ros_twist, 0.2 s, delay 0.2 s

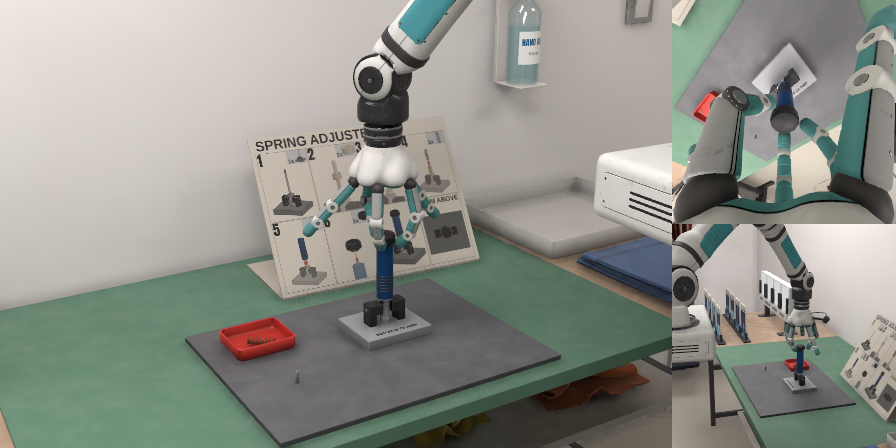R 523 314 936, 0 0 -100, -100 4 0, 42, tips 0 -29 146, 109 -36 133, 17 24 147, -17 24 147, -113 -36 129. Camera -653 934 1417, 86 -39 -33, -42 -91 -2

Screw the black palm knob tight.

twist: {linear: {x: 0.000, y: 0.000, z: 0.000}, angular: {x: -0.02, y: -0.04, z: 0.25}}
gripper: {position: 0.042}
thumb: {thumb_x: 0.000, thumb_y: 0.000, thumb_z: 0.000}
index: {index_x: 0.000, index_y: 0.000, index_z: 0.000}
middle: {middle_x: 0.000, middle_y: 0.000, middle_z: 0.000}
ring: {ring_x: 0.000, ring_y: 0.000, ring_z: 0.000}
little: {little_x: 0.000, little_y: 0.000, little_z: 0.000}
